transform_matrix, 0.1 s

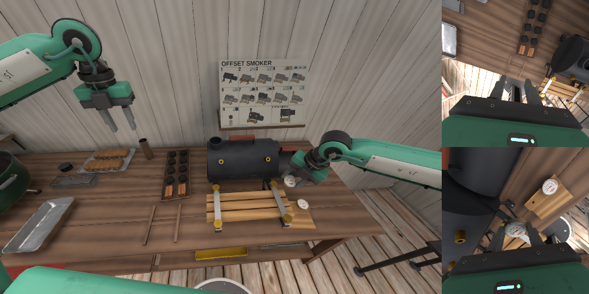R 509 -225 205, 12 25 -96, -55 -79 -27, 48. L 477 335 433, -1 0 -100, 34 -94 -1, 42. Base. Head 6 41. Camera 139 9 676, 75 8 -66, 10 -99 0
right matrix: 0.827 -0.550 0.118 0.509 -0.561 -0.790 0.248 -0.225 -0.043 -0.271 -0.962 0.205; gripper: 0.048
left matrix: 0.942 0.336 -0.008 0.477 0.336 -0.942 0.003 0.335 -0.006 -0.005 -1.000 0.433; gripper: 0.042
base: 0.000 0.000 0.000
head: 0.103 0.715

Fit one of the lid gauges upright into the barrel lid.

right matrix: 0.838 -0.476 0.265 0.509 -0.539 -0.795 0.277 -0.194 0.079 -0.375 -0.924 0.253; gripper: 0.038
left matrix: 0.942 0.336 -0.007 0.477 0.336 -0.942 0.002 0.336 -0.006 -0.005 -1.000 0.433
head: 0.102 0.716
